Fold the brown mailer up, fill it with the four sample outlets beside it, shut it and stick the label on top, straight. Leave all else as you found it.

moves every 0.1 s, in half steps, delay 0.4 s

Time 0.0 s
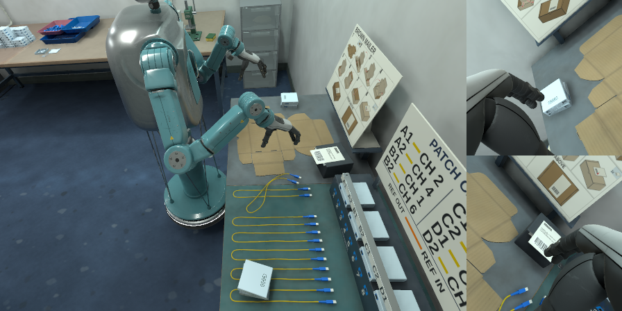C547 R528660413500600500599500514096t515488623i521606624m504606625e444644383 L509653520500600500401500486096t515512623i521394624m504394625e446657548

hold
B496497496
B486490486
B473481474
B463474465
B459471461
B461473463
B469478470
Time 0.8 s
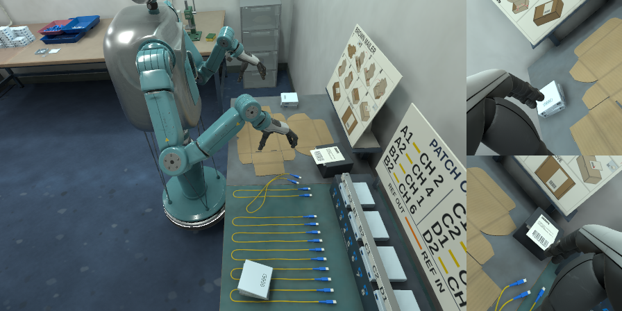C547 R520660403500600500600500510096t515488623i521606624m504606625e434644377 L505653512500600500400500490096t515512623i521394624m504394625e443657541

B481486481
hold
hold
hold
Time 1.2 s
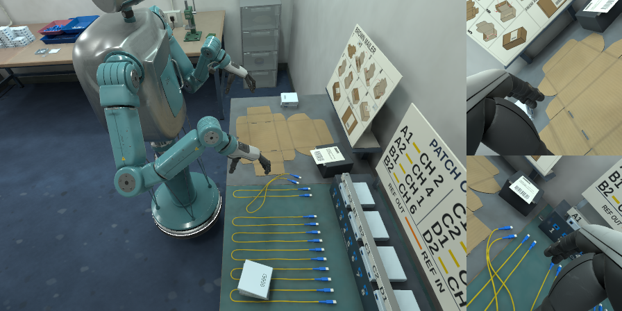C547 R495660379500600500600500499096t515488623i521606624m504606625e412644364 L492653488500600500400500500096t515512623i521394624m504394625e435657527

hold
hold
hold
hold
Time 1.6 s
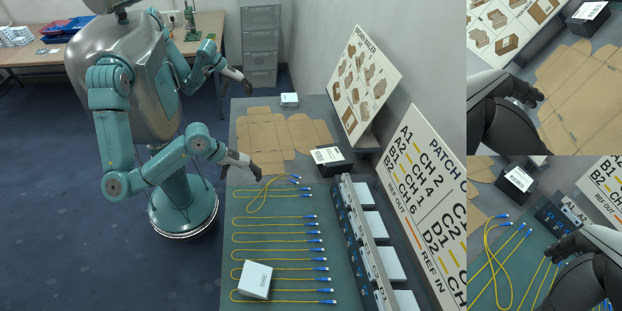C547 R491661376500600500600500497096t515488623i521606624m504606625e403644360 L490653485500600500400500503096t515512623i521394624m504394625e432657522

R500502500 L500502500
R500514500e499506492 L500514500e507512507
R500532500e499518486 L500530500e506530503
R502546500e497528485 L502546500e497546491
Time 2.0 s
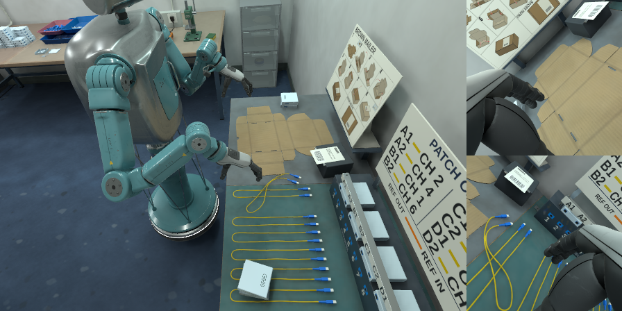C547 R491660375500600500600500497096t515488623i521606624m504606625e403644360 L490653485500600500400500503096t515512623i521394624m504394625e432657522

R502552500e496532487 L502554500e486552485
R500552500e496534489 L500554500e484552485
R498546500e498534489 L500546500500500500500e491548484
R500540500500500500500e500530488 L500540500e497546483
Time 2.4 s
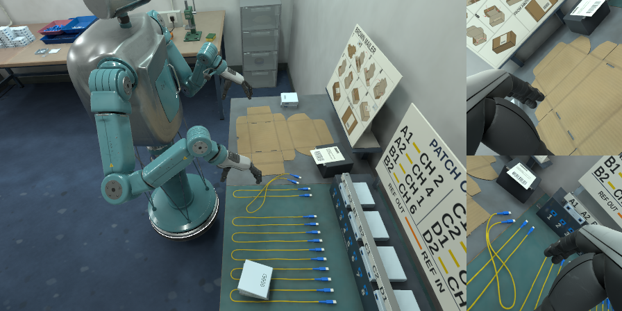C547 R490665375500600500600500497096t515488623i521606624m504606625e403645358 L489657485500600500400500503096t515512623i521394624m504394625e432660523

R500530500e503526484 L498530500e503542482
Re502514486 Le507528485
hold
hold
